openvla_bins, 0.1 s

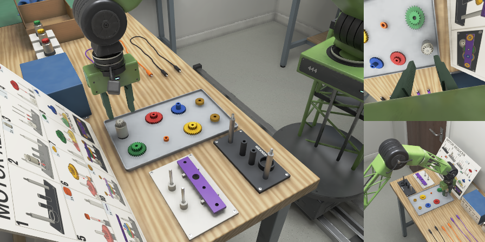R -150 -20 731, 4 75 66, -87 35 -34, 44. Camera 514, -4 -75 -66

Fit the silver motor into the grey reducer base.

128 126 125 128 128 128 107
